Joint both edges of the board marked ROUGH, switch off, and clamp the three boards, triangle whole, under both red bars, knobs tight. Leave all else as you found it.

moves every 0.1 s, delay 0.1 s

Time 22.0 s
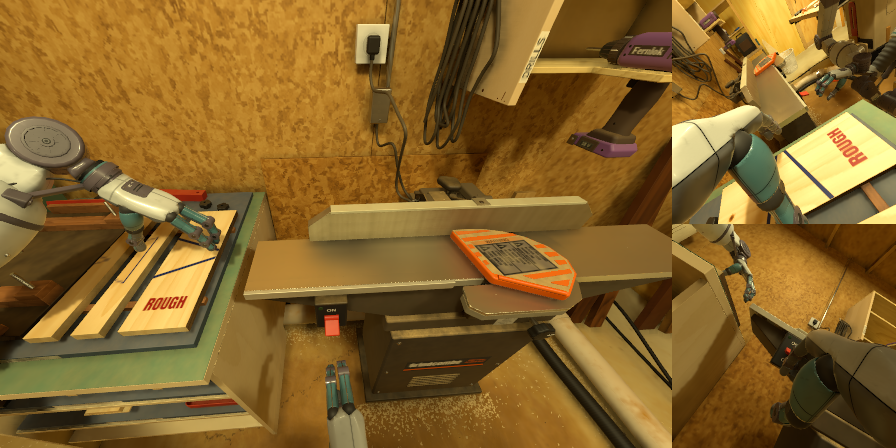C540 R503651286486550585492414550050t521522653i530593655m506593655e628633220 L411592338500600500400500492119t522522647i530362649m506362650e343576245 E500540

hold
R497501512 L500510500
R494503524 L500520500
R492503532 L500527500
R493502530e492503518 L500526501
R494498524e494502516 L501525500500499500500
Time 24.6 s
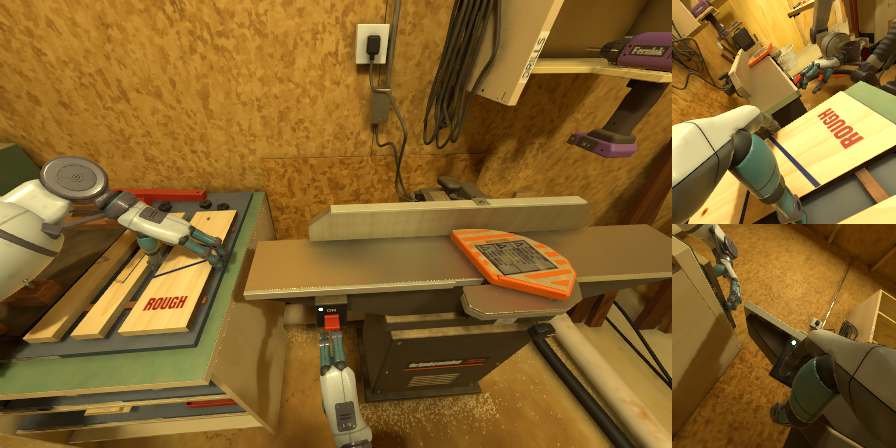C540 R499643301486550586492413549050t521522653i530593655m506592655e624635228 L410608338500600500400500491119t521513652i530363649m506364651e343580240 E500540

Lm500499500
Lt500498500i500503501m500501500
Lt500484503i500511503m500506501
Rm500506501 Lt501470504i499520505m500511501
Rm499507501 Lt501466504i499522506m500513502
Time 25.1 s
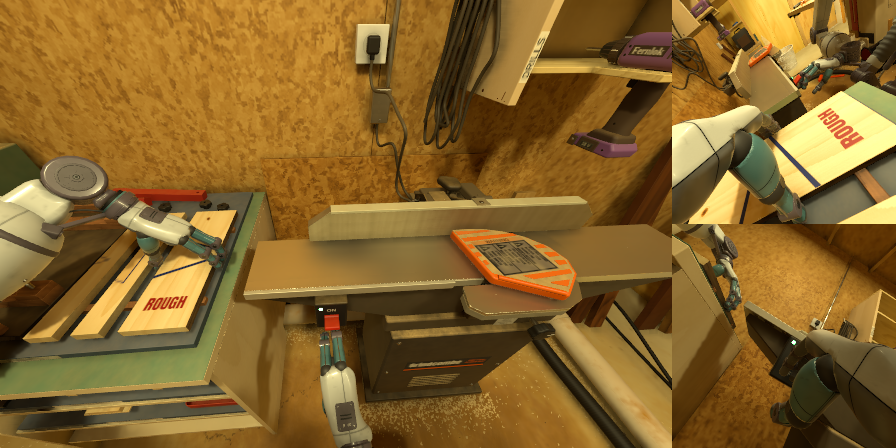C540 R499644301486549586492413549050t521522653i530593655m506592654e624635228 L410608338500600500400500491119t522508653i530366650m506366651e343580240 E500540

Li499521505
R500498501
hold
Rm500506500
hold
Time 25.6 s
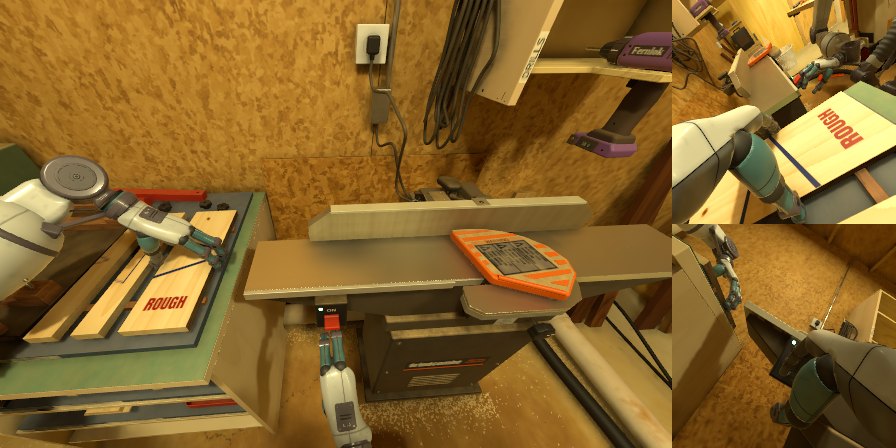C540 R499644301486549586492413549050t521522653i530593655m506593655e624635228 L410608338499600500400499491119t521508654i530366650m506366652e343580241 E500540

hold
hold
hold
hold
hold
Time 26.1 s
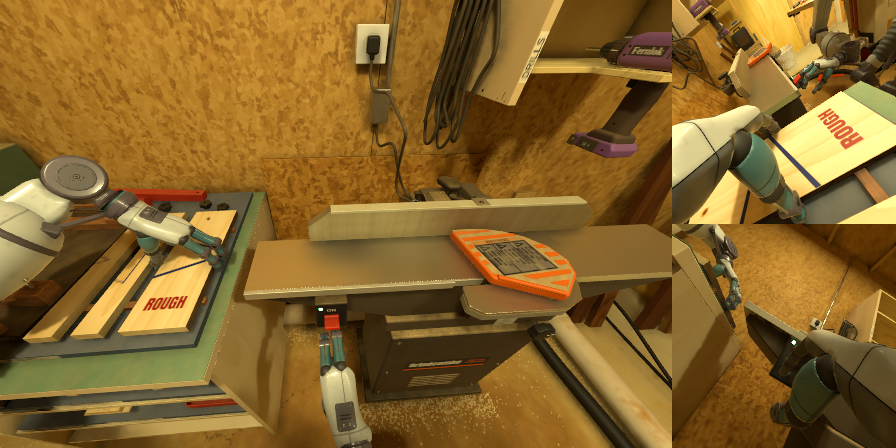C540 R499644301486549586492413549050t521522653i530593655m506593654e624635228 L410608338499600500400499491119t521508653i530366650m506366652e343580241 E500540

hold
hold
Rm500507500
hold
hold
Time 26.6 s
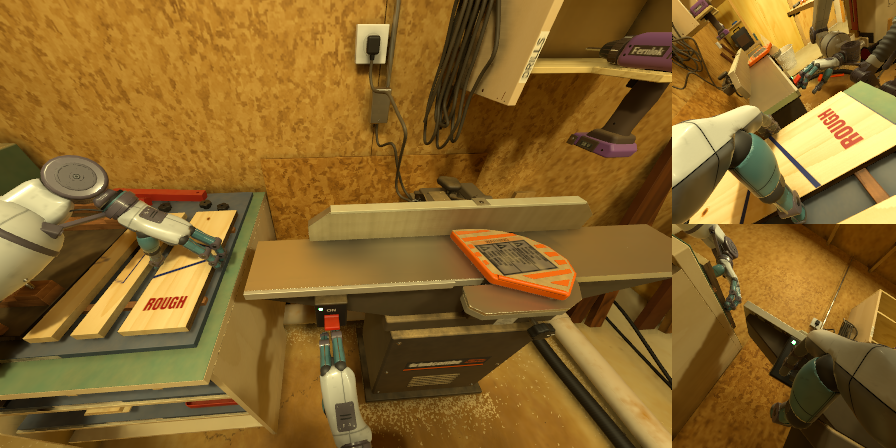C540 R499644301486549586492413549050t521522653i530593655m506593654e624635228 L410608338499600500400499491119t521508653i530366650m506366652e343580241 E500540

hold
hold
Rm500507501
hold
hold
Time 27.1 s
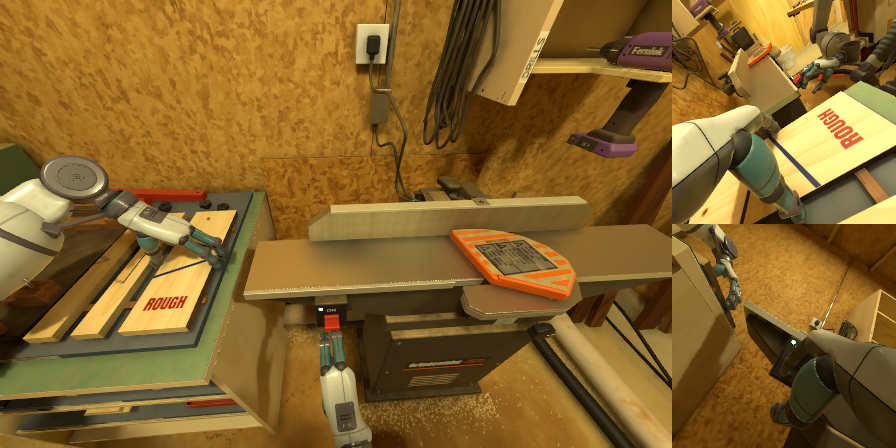C540 R499644301486549586492413549050t521522653i530593655m506594654e624635228 L410608338499600500400499491119t521508653i530366650m506366652e343580241 E500540

hold
Rm499506501
hold
hold
hold
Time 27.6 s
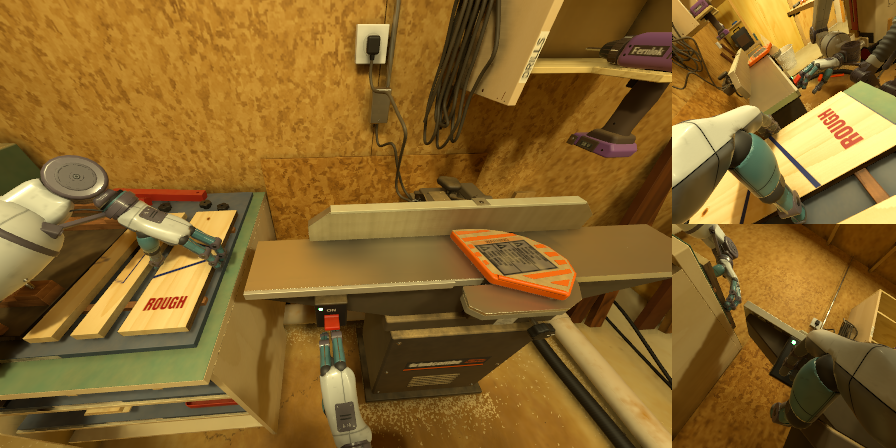C540 R499644301486549586492413549051t521522653i530593655m506594655e624635228 L410608338499600500400499491119t521508654i530366650m506366652e343580241 E500540

Rm500505500
R500498500
R500498486 L500495500
R500497467m500505500e503501484 L500487500
R502491458500497507500m500500499e509496482 L500480500
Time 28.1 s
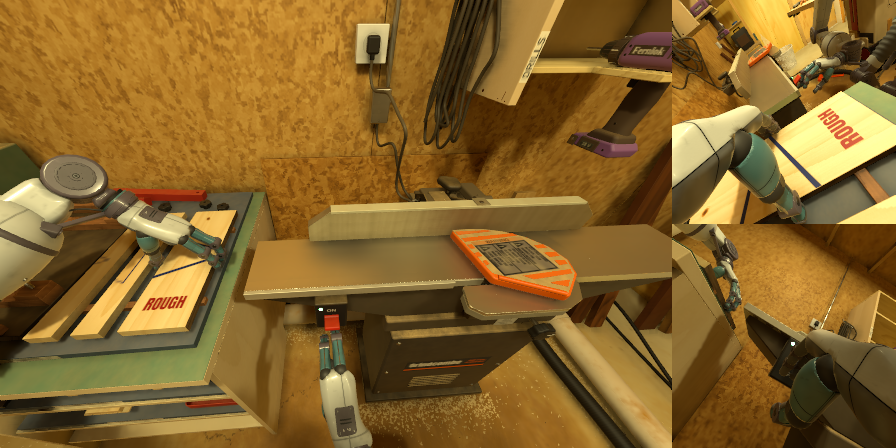C540 R499643298486550586492413549053t521522653i530593655m506598655e624635227 L410607338499600500400499491119t521508654i530366650m506366652e343580240 E500540

R504479463503494516500m500496500e516490487 L500478499
R508462480505490528500m500495500e524481499 L501478499t500467503i500520505
R510447498507485537500e529474513 L503478499
R510437513507480541500e532468526 L506479499
R509435521507476539500e531465533 L508482498
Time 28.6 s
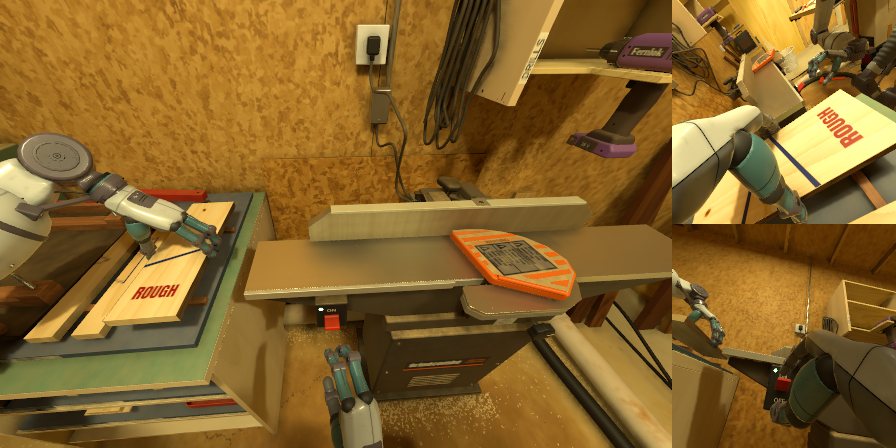C540 R501622288450528582525414545051t521522653i530593655m506594655e636625227 L411596338500600500400500491119t522507654i530366650m506366652e343577243 E500540

R507433526506473534500e529461538 L513481496
R505433529505471529500e526458539 L518479494500501500500
R503432531503470524500e524454540 L525478491
R502433532500468519500e522451539 L529479490
R500433533496467514500e522447536 L532480489500501500500
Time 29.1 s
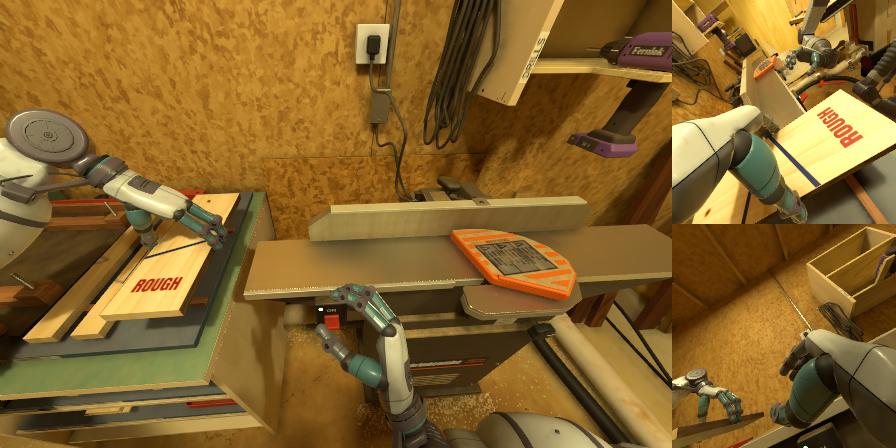C540 R501587301412490546539428558051t521522653i530593655m506593655e649604246 L421586335499600500400499492119t522507654i530366650m506366652e345576248 E500540

R499433534493466509500e521444532 L532480489
R499433533488467504500e519445524 L531479490501501500500
R500437532483468499500 L530481489
R502440530476470495500 L530481489500501499500
R505445530468473491500 L530480489500501499500
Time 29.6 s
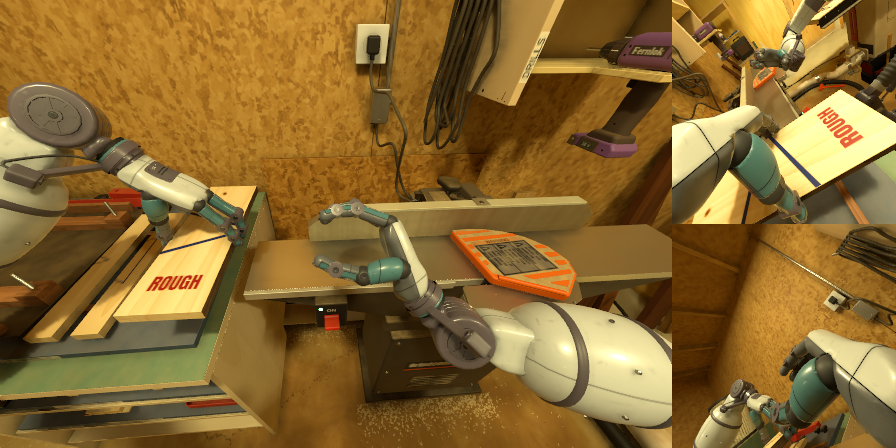C540 R499558313401487499506445583050t521522653i530593655m506593655e656582257 L435578330498600500400498493119t522507654i530366650m506366652e348577255 E500540

R508456524465479488500e514445505 L529482490
R511471516468486489500e513449500 L524485492t499468503
R512482511472492491500 L519487493500501499500
R513488510474494491500 L517488494
R515490509471495491500e508463493 L520486493
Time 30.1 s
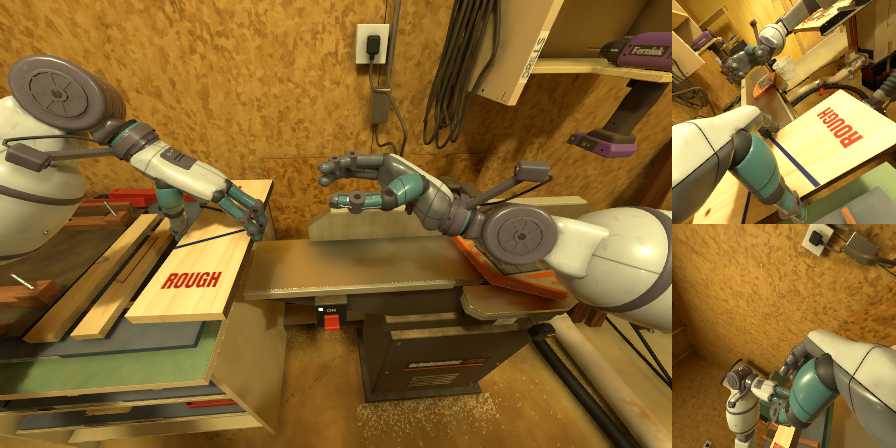C540 R503541322404494473474497596050t521522653i530593655m506593655e662558260 L447571326499600500400499495119t521507654i530366650m506366652e353577265 E500540

R520495509466497490500e507473489 L524485492
R525498509462499489500e509474486 L527483491500501500500
R530502507458501488500 L530481490
R533506505454504488500 L531480489500501499500
R537510502452507488500 L532479489501501499500
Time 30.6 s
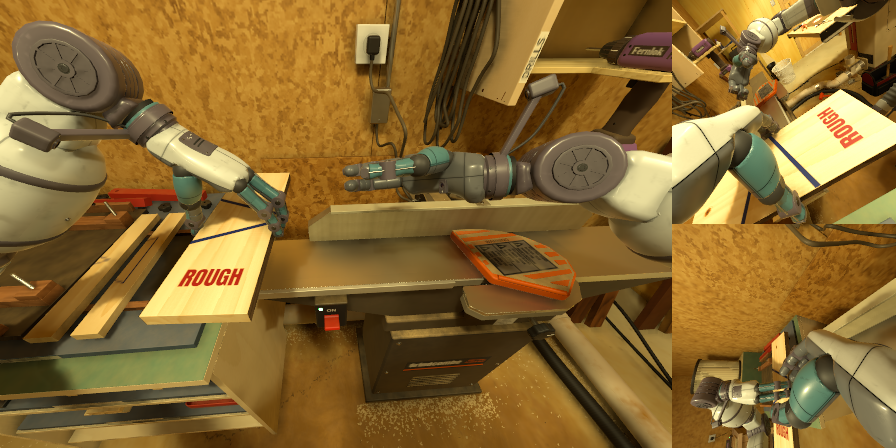C540 R514540326404493474475560576050t521522653i530593655m506593655e667543255 L460563322499600500400499496119t521507653i530366650m506366652e359576275 E500540

R540512500452509489500 L533480489
R542513497453510489500e506487484 L533479488
R534513496458510490500e504489490 L533480489500501499500
R508510494468508492500e498491507 L532479489
R480507494480505495500 L532480489500501499500
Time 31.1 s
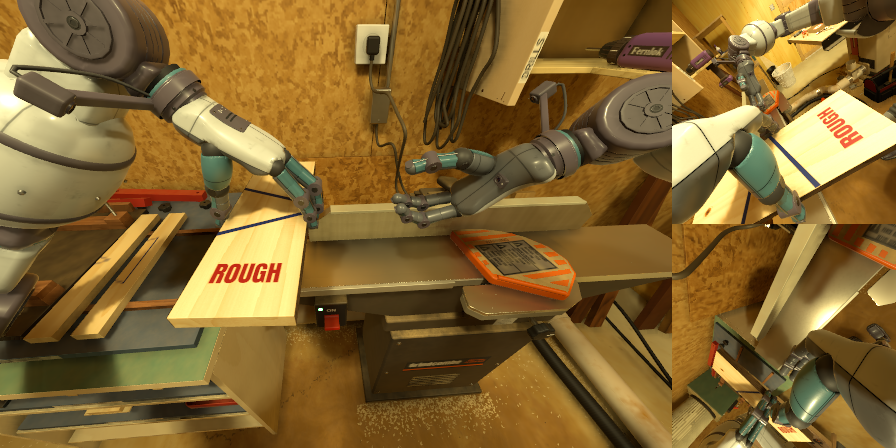C540 R532546326400497496497599512050t521522653i530593655m506593655e670536246 L476553316499600500400499498119t521507653i530366650m506366652e369572289 E500540

R457503494491502497500 L532480489500501500500
R455501494 L527482491
R472500496 L516489495
R491500498
hold
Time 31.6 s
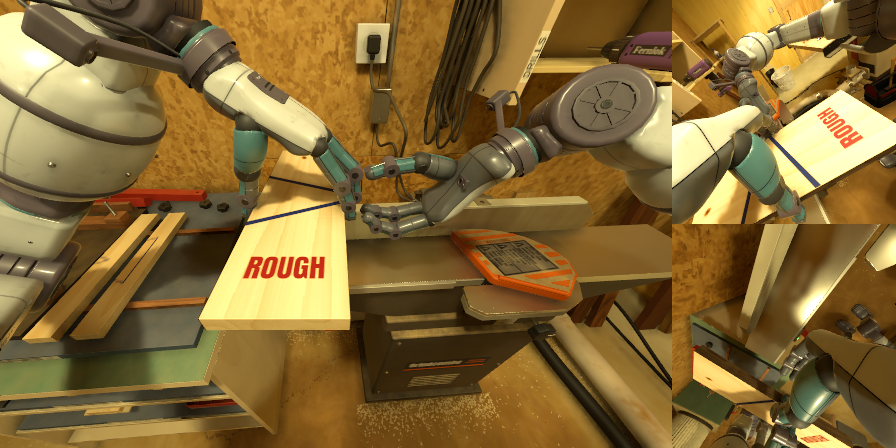C540 R517547323400500499500600499050t521522653i530593655m506593655e665534259 L489546312499600500400499499119t521507653i530366650m506366652e381566300 E500540

hold
hold
L500499500
hold
R500501499
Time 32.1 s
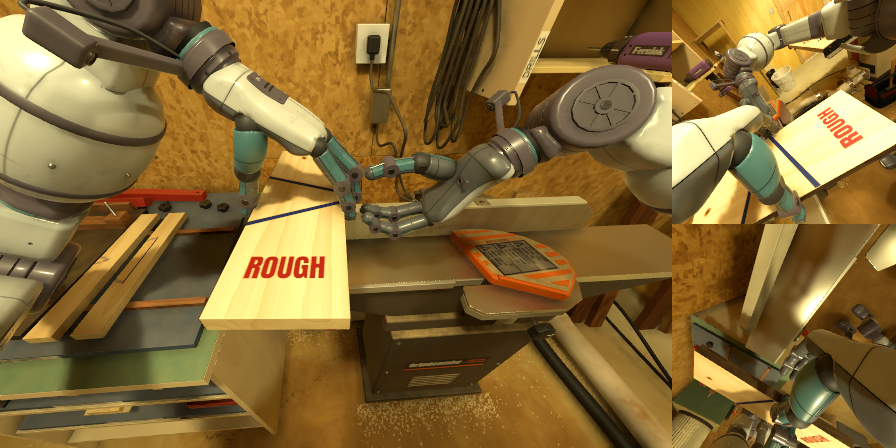C540 R517547323400500499500600500050t521522653i530593655m506593655e665534259 L488546312499600500400499499119t521507653i530366650m506366652e381566300 E500540

hold
hold
hold
hold
hold
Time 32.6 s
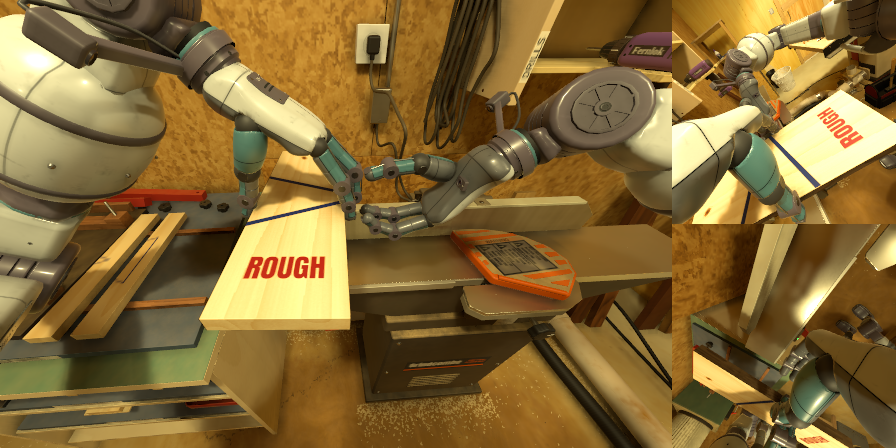C540 R517548323400500499500600500050t521522653i530593655m506593655e665534259 L488546312499600500400499499119t521507653i530366650m506366652e381566300 E500540

hold
hold
hold
hold
hold
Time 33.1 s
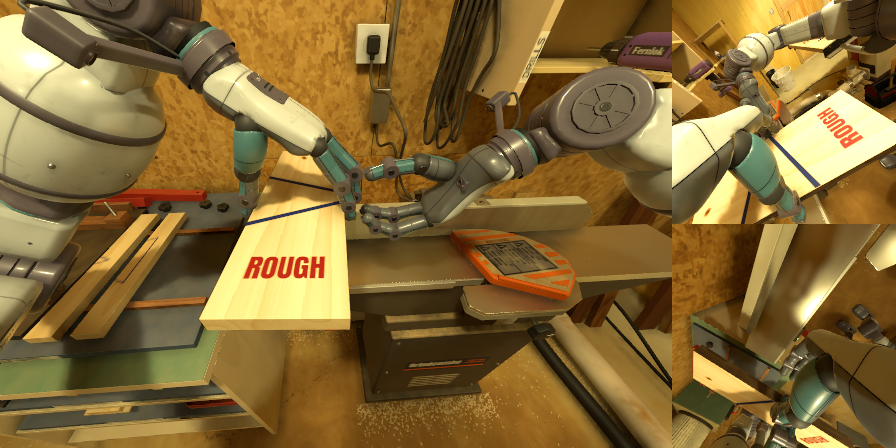C540 R517548323400500499500600500050t521522653i530593655m506593655e665534259 L488546312499600500400499499119t521507653i530366650m506366652e381566300 E500540

hold
hold
hold
hold
hold
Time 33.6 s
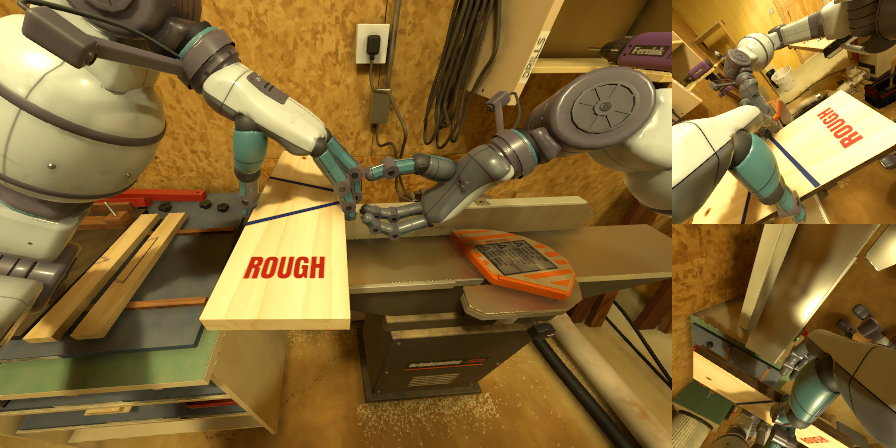C540 R517548323400500499500600500050t521522653i530593655m506593655e665534259 L488546312499600500400499499119t521507653i530366650m506366652e381566300 E500540

hold
hold
hold
Lt501468503i500520505m500513502
hold
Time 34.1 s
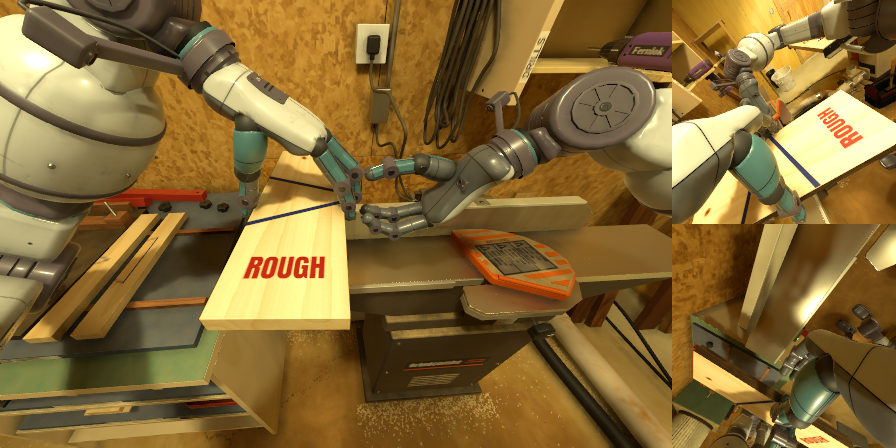C540 R517548323400500499500600500050t521522653i530593655m506593655e665534259 L488546312499600500400499499119t521507653i530366650m506366652e381566300 E500540

hold
hold
hold
R488501501498500501500
R476502502497500501500e488496523
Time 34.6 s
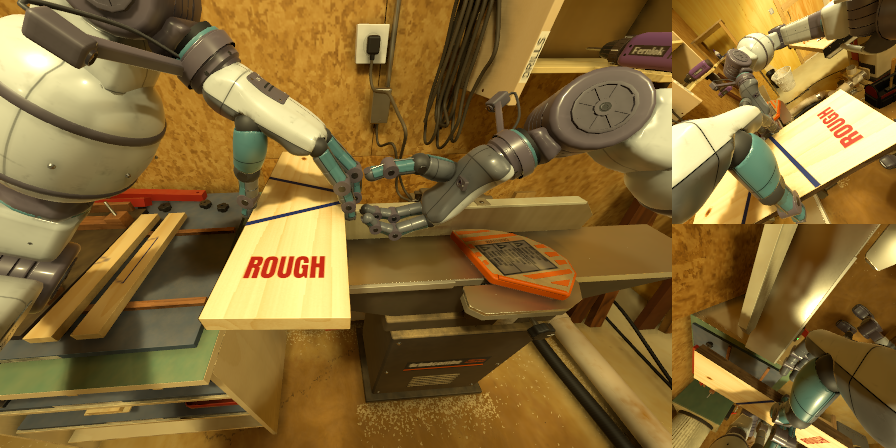C540 R517548323400500499500600500050t521522653i530593655m506593655e665534259 L488546312499600500400499499119t521507653i530366650m506366652e381566300 E500540

R470503503497499501500
R473501502498499500500
R477501500498500500500
R480500499
R488500499
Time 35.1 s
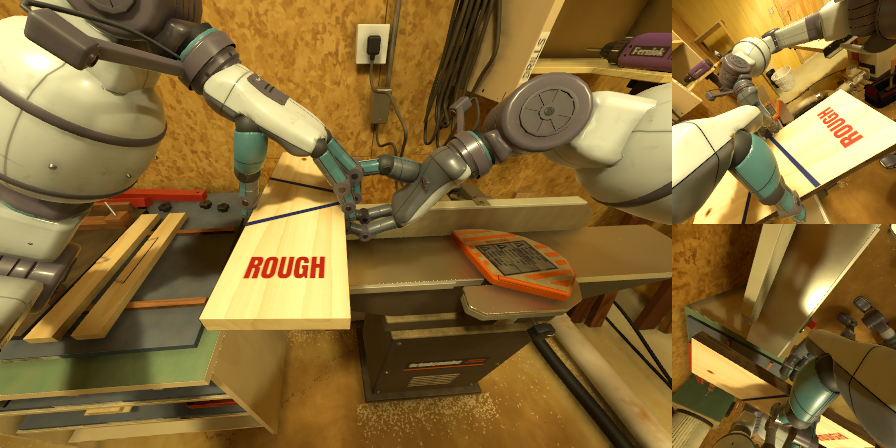C540 R504549324400499498499600495050t521522653i530593655m506593655e659533271 L488546312499600500400499499119t521507653i530366650m506366652e381566300 E500540

hold
R500500500
hold
hold
hold
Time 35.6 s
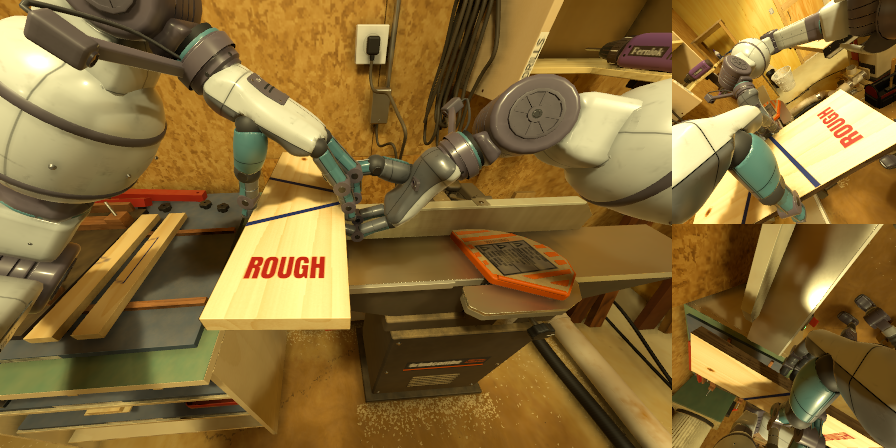C540 R502549324400499498499600495050t521522653i530593655m506593655e657533273 L488546312499600500400499499119t521507653i530366650m506366652e381566300 E500540

Rt500501500i500497500m500498500
Rt500505500i500494500m500495500
Ri500494500m500495500
Rt500505500i500493500m500495500
Rt500504500i500493500m500495500
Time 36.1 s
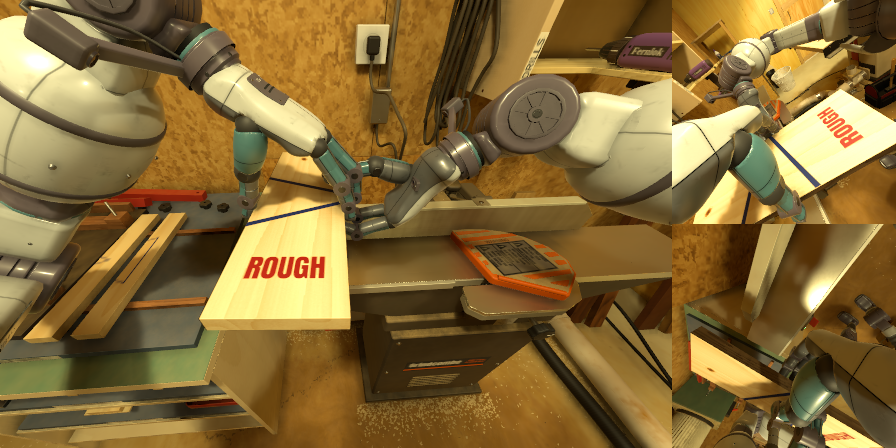C540 R502549324400499498499600495041t521526653i530587655m506589655e657533273 L488546312499600500400499499119t521507653i530366650m506366652e381567300 E500540

Rt500504500i500493500m500495500
Rt500504500i500493500m500495500
Rt500505500i500493500m500495500
Rt500505500i500493500m500495500
Rt500505500i500493500m500495500
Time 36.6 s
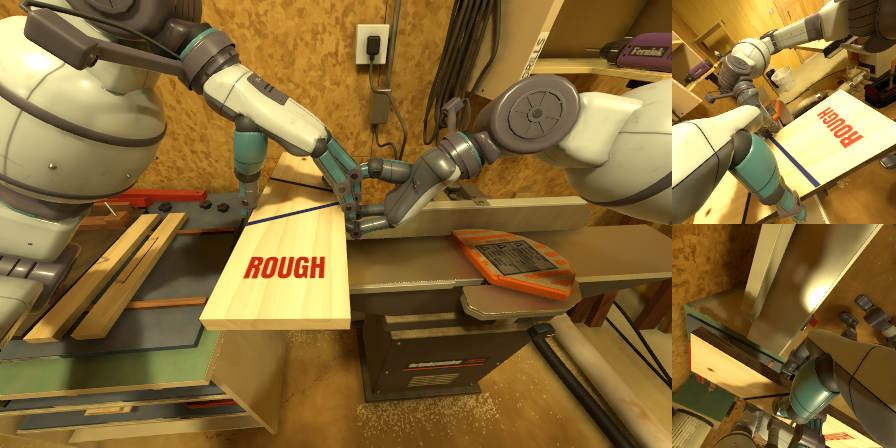C540 R502549324400499498499600495026t521532653i530576655m506581655e657533273 L488546312499600500400499499119t521507653i530366650m506366652e381567300 E500540

Rt500505500i500498499m500494500
Rt500505500m500494500
Rt500505500m500494500
Rt500500499m500498500
Rt501511497i500491498m500496498
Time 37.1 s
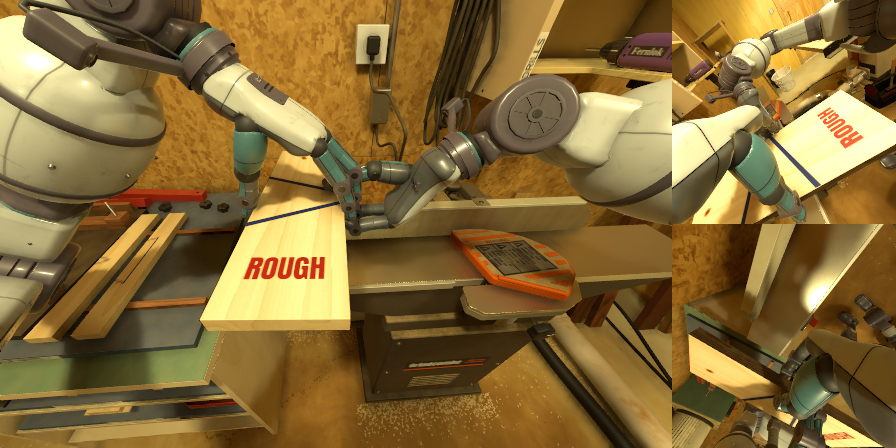C540 R502549324400499498499600495017t522538654i530575655m506574655e657533273 L488546312499600500400499499119t521508653i530366650m506366652e381566300 E500540

Rt502524492i500483494m501492496
Rt504535487i499477491m501488494
R500499500
Ri499477491
hold
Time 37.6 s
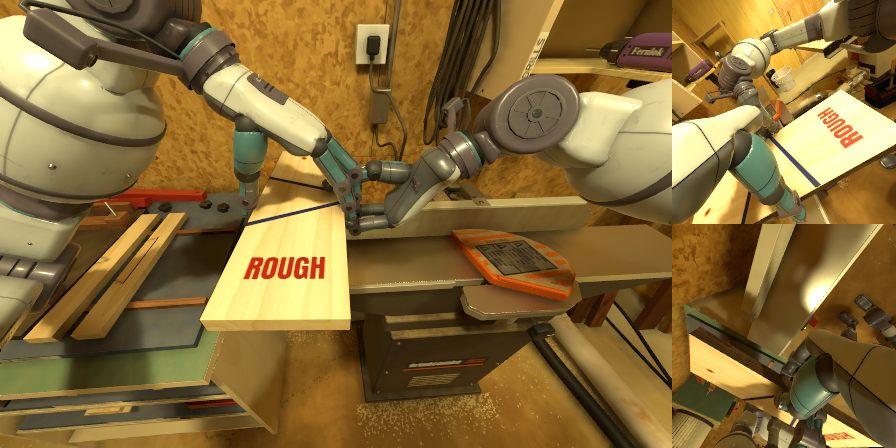C540 R502549324400499498499600495013t521540653i528573654m506574655e657533273 L488546312499600500400499499119t521507653i530366650m506366652e381566300 E500540

Rm500488494
hold
hold
hold
hold
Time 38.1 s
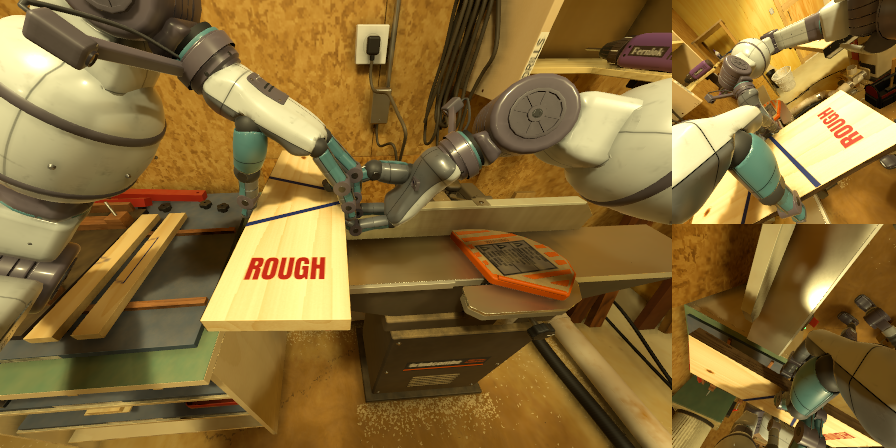C540 R502549324400499498499600495013t521540653i529572655m505574654e657533273 L488546312499600500400499498119t522507653i530366650m506366652e381566300 E500540

R500499499
hold
hold
hold
L500501500t500479503i500513503m499509501
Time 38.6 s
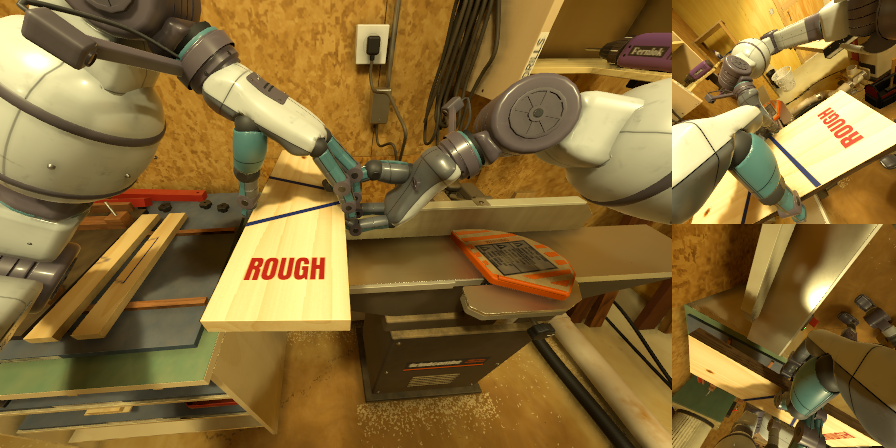C540 R502549324400499498499600495013t521540653i529572655m505574654e657533273 L488546312499600500400499499119t522507654i530366650m506366652e381566300 E500540

Lt500495501i500503501m500502500
L500500500t500501500i500499500m500499500
Li500499500m500499500
Li500500499m500499499
Lt499500500i500500499m500499499
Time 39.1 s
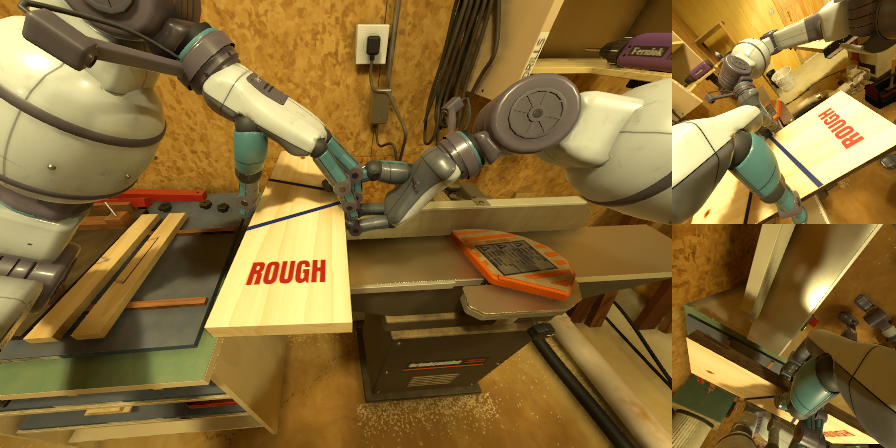C540 R502549324400500498500600496013t521540653i529572655m505574654e657533273 L489546312499600500400499499119t522510653i531364649m506364652e381567300 E500540

Lt500503499i500497497m500496497
Lt500510495i500491494m500493495
Lt500518491i499486490m500490493
Lt500517490i499486490m500489492
Lt499514492i499490492m500491493
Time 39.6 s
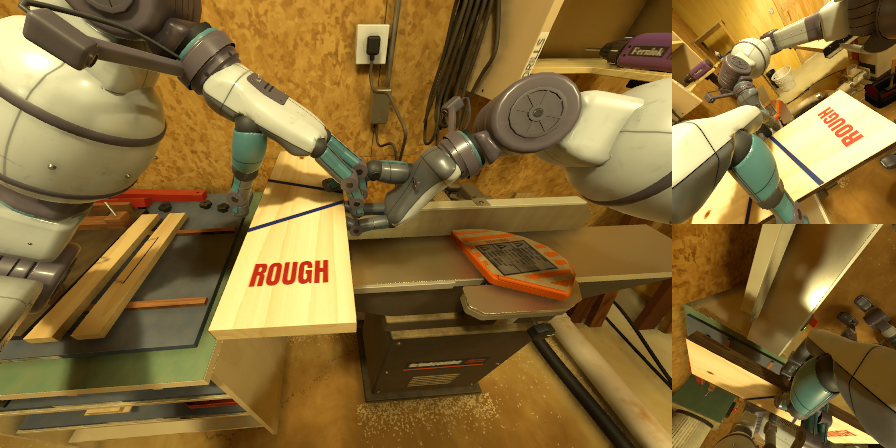C540 R502549324400500498500600496013t521539653i529572655m505574654e657533273 L488546312499600500400499499119t522522647i530353641m506355645e381566300 E500540

Lt496507495i500495496m500495496
Lt500503498i500499500m500499500
Li500501502m500501502
Lt502500500i500503503m500502502
Lm500502502
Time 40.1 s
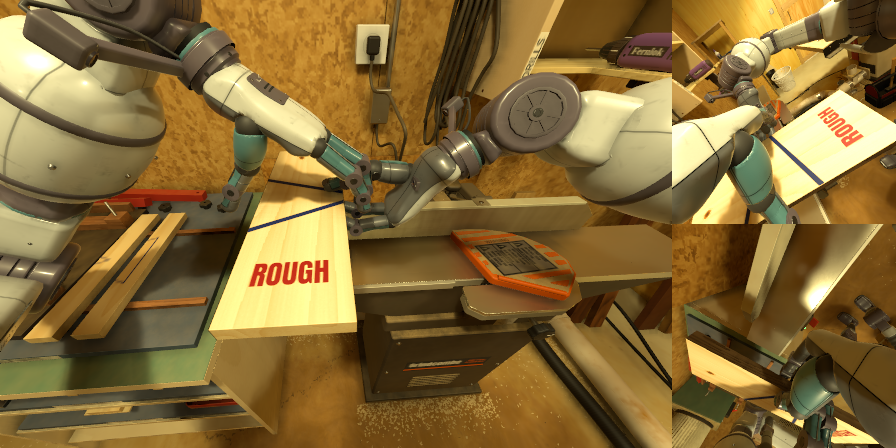C540 R502549324400500498500600496013t521539653i529572655m505573654e657533273 L488546312499600500400499499119t521532641i530347637m506350642e381566300 E500540

L500496500i500503502m500502501
L500484500i500503502
R502499499 L497472499500499500500i500503503
R508499499 L490467498500496500500
R514499499 L479471497500489500500
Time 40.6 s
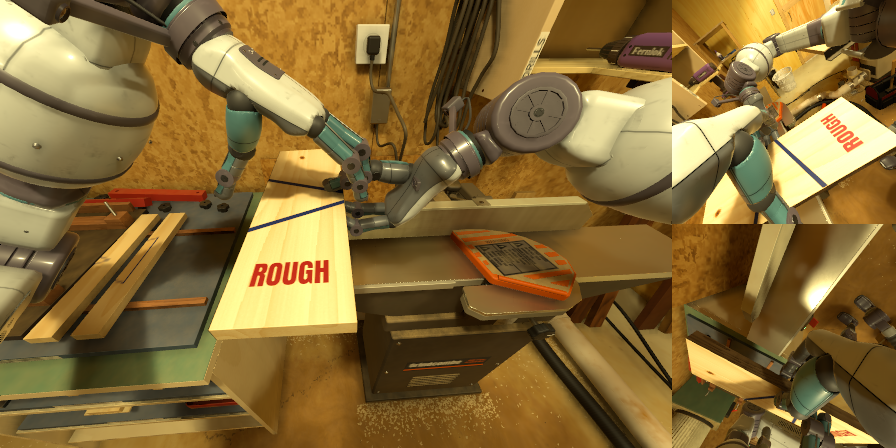C540 R503549323400500498500600496013t521539653i529572655m505574654e657533272 L487537312499600500400499497119t522532641i530351641m506352643e381560302 E500540

R517499500 L462479495500479500500
R517498500502498499500 L448487493500471500500
R516497500508492493500e504495494 L440491492500467499500
R516494501514486487500e498487503 L439494492500467499500e442486439
R516492502518482483500e493484510 L438497492500467500500
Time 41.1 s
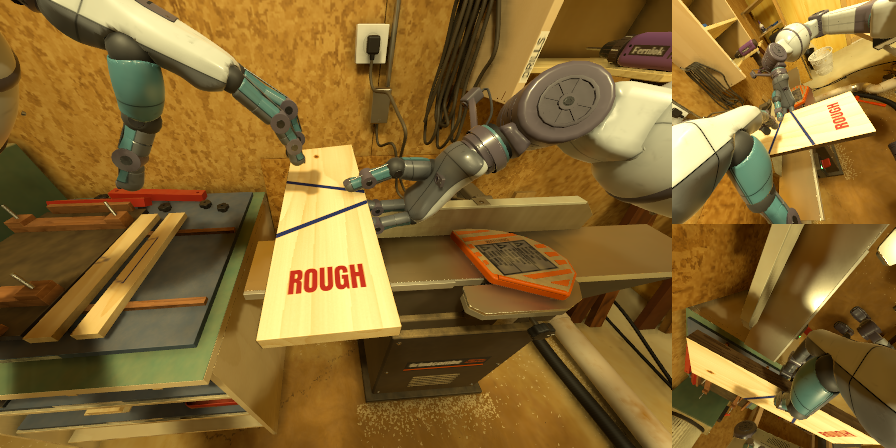C540 R511548323401506492506600503013t521539653i529572655m505574654e660533267 L466530309500600500410500456119t522532641i530352642m506352643e363554288 E500540

R515491502519481482500e490481513 L439501491500469501500
R514492501519481482500 L441506489500471501500
R513492500518482483500 L444509490500474501500
R511492500515484485500 L452509491500478501500
R509494500512487488500 L461509493500482500500
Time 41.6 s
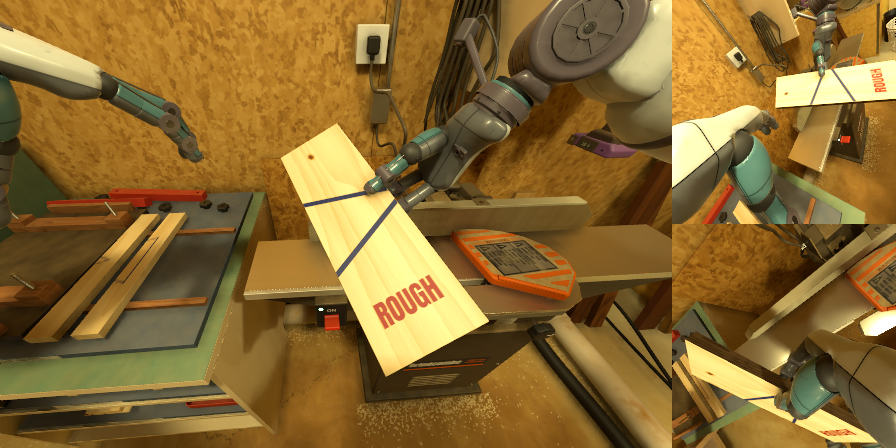C540 R519546323414540470528588539013t521539653i529572655m505574654e657525272 L436533305500600500443500418119t522532641i530352642m506352643e339548251 E500540

R508495501511489489500 L467509493500485500500
R507496500511489490500 L468508494500485501500
R506495499510490490500 L470507494501486501500
R506495499509491491500 L471507494501487500500e499453425
R507495499509491491500 L471508493501487500500e504461433
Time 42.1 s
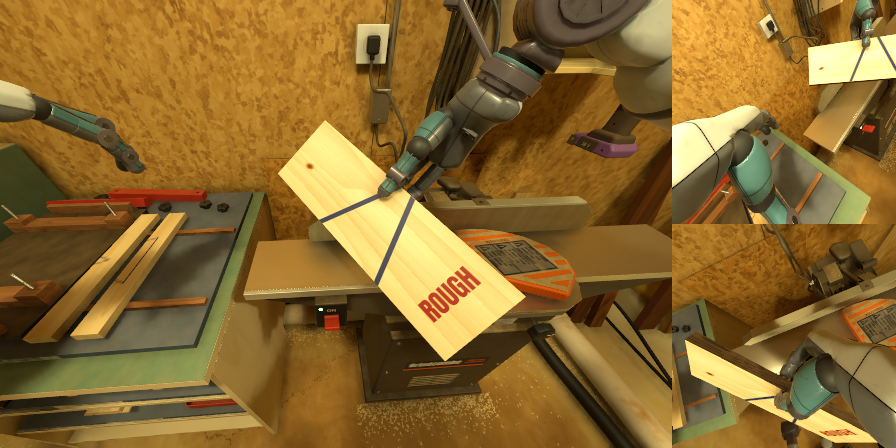C540 R523545323429561465533573560013t521539653i529572655m505574654e654520275 L420537302500600500466500406119t522532641i530352642m506352643e331533215 E500540

R507495499509491491500 L471508494501487500500e506474445
R508495499512488489500 L463510493500483500500e509477444
R509495499515485486500e495485502 L452513492500478499500e515473436
R511493497518482483500e495483501 L456511491501480500500e515477444
R512492495519481481500e496483500 L476506493
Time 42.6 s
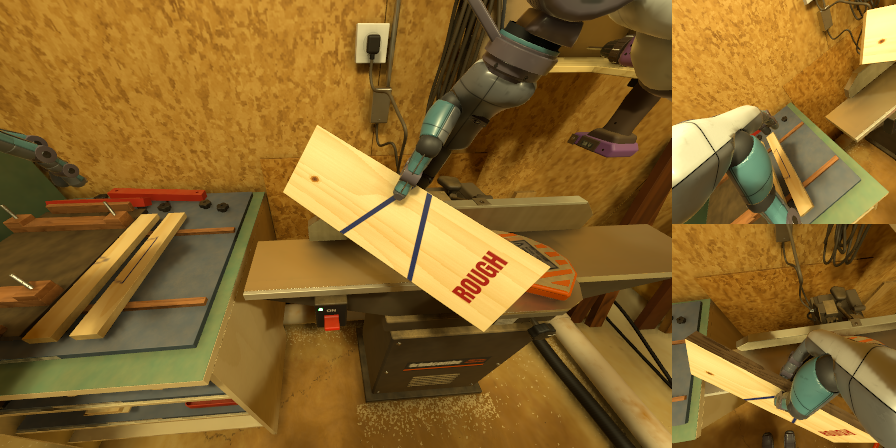C540 R529544322451581467530551581013t521539653i529572655m505574654e652515276 L401542298501600499496499400119t522532641i530352642m506352643e334518183 E500540

R513493495520480480500 L494501498501497501500
R513495497520480480500
R513495497520480481500
R514495495520480481500
R511495494516485485500
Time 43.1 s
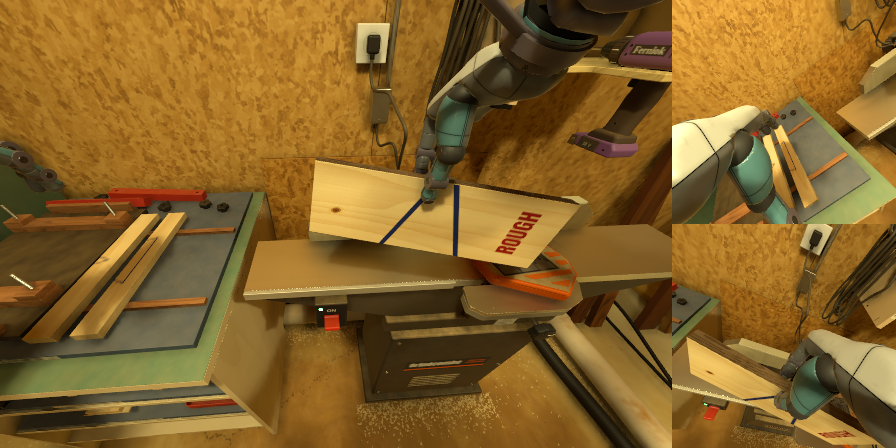C540 R537542321489599489509512599013t521539653i529572655m505573654e651509275 L397543297500600500501500400119t522532641i530352642m506352643e337515176 E500540

R506497496508492491500
R501499499502498497500t505534486i500477490m501489495
hold
hold
hold
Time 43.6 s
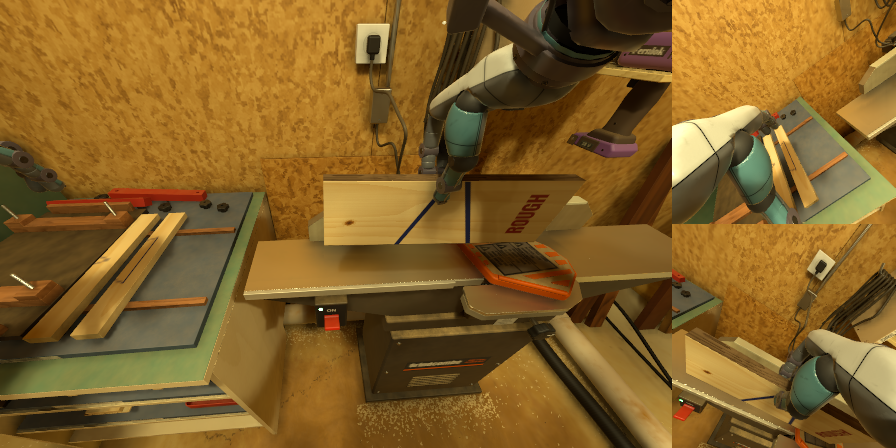C540 R540542321500600500499500600013t522539653i531572655m505574654e652508273 L397543297500600500501500400119t522532641i530352642m506352643e337515176 E500540

L500500499 B501498492
R500498500 B502494478
B504490459
B505486444
B507483433
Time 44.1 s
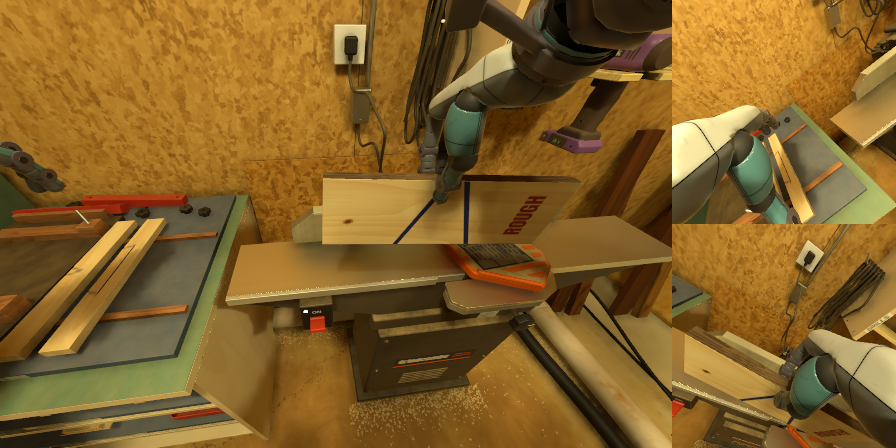C540 R540541321501600500499500600013t522539653i532572655m505574654e650508277 L397543297500600500501500400119t522532641i530352642m506352643e337515172 E500540

B507481428
B507481427
B506482431
B505485440
B504489454
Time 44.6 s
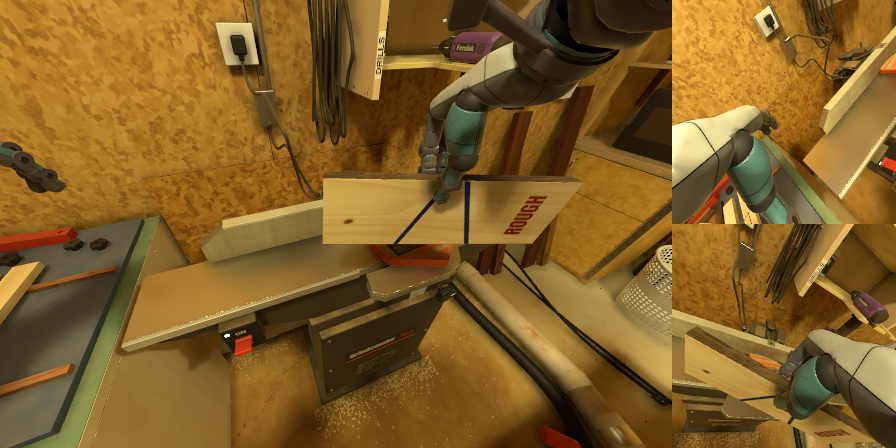C540 R540542321500600500499500600013t522540653i532572655m505574654e649508276 L397543297500600500501500400119t522532641i530352642m506352643e336515172 E500540

B503493471
hold
hold
hold
hold
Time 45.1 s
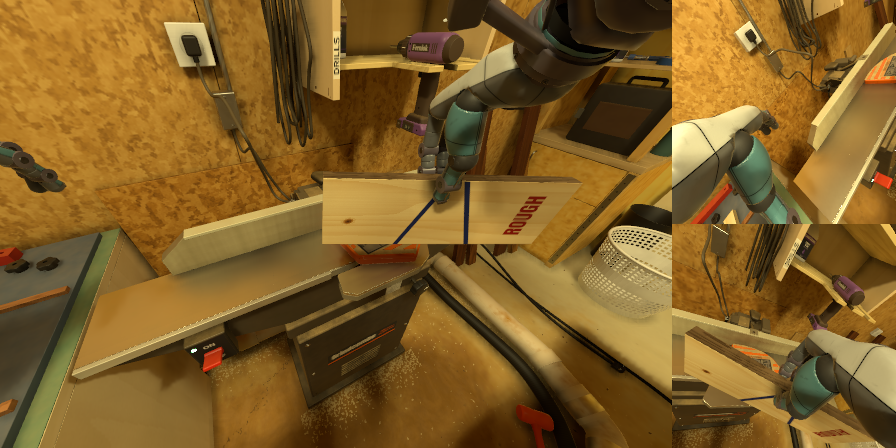C540 R539541321500600500499500600013t522540653i532572655m505574654e652508274 L397543297500600500501500400119t522532641i530352642m506352643e337515176 E500540

hold
hold
hold
hold
hold
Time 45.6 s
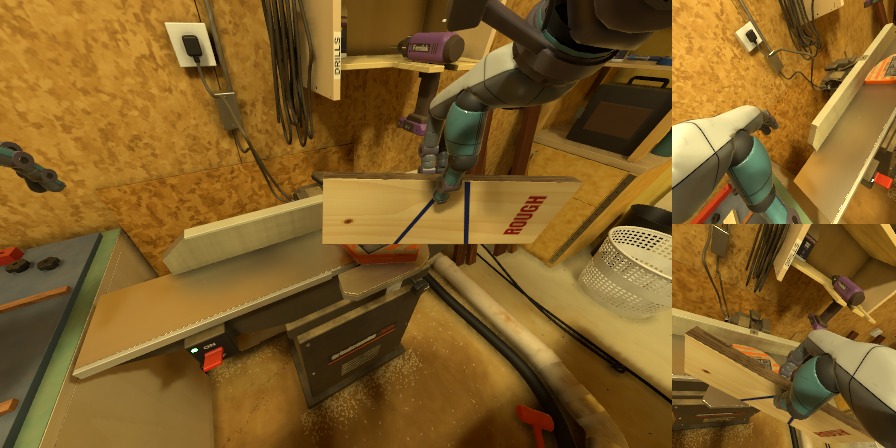C540 R539541321500600500499500600013t522540653i532572655m505574654e652508274 L397543297500600500501500400119t522532641i530352642m506352643e337515176 E500540

R499501504501499500500 L497501502493493492500t500498501i500505503m500503502
R499503509503497500500 L494501504485485485500t500494503i500508505m500507505
R497508519505494501500 L491502506480481481500t500491505i500511507m500510507
R495512528508491502500 L491503506480481481500t500490506i500511507m500511507
R493518539511488503500 L492504504481481481500i500511507m500511507
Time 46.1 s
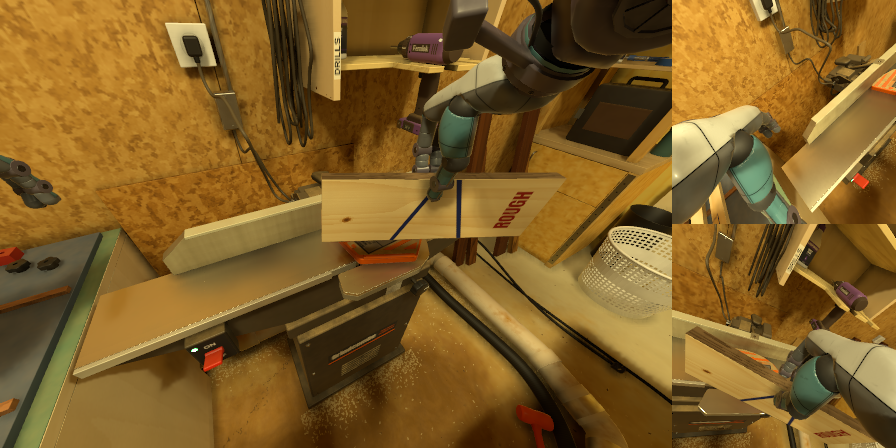C540 R538544326499600505493495600013t522540653i532572655m505574654e653510274 L396543298521596483518479404119t522525645i530361648m506360648e335515182 E500540

R493521546514486503500e509526496 L492503503481480481500t500495503i500511506m500511505
R493524552516483504500e509530494 L492503502481480481500t500496503i500511504m500511503
R495525554517482504500e512532490 L491504503481481481500t500495503i500512502m500511501e498501506
R504526555517482505500e514534484 L492505502481481481500t500492503i500510500m500511500e499502507
R514524553516484504500e516531480 L492505502480481481500t500490503i500509499m500511500
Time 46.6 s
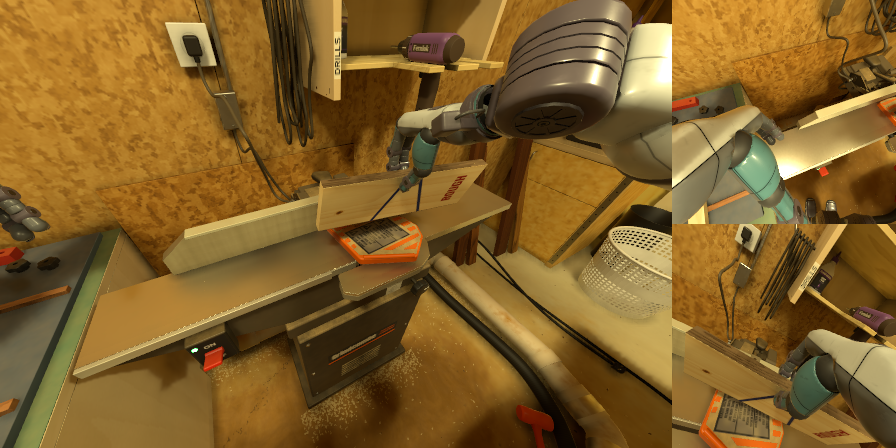C540 R534555351490596526468472591013t522540653i532572655m505574654e656524273 L393544299560574468534441427118t521517651i529379655m506377655e334516189 E500540

R527521548511490503500e515523479 L493505501480481481500t500490502i500509500m500511500
R536517542506496502500e511513482 L493505500481481481500t500492501i500510500m500511500
R543513536e511508481 L493505499482481481500t500491500i500511500m500511500
R547511531i497476489e511505480 L493506499481481481500t500491500i500511500m500511500
R550510528 L493505499481481481500t500490500i501511500m500511500
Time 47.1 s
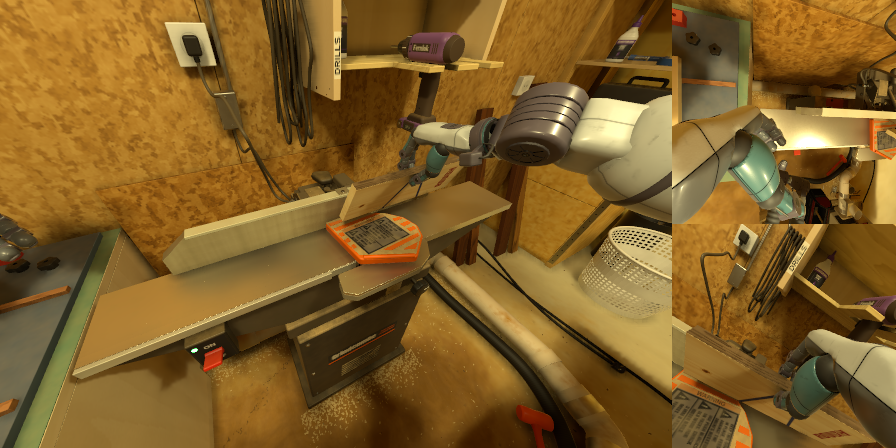C540 R549564374482592536459460582013t522540653i531572655m505574654e662533265 L391545299589538475527411462087t522502653i529395654m506394654e334515189 E500540

R551510528501500500500 L494505499481481481500t500489500i501510500m500511500
R549510527t506534486i504477490m502490496 L494505498481481481500t500488500i500505500m500505500
R546508525m501493497 L495505498482482482500t500488500i500504500m500504500
R538507521 L496503498489488488500t500488500
R530505517t501533487i500474489e502500496 L499502499496495495500t500498500i500503500
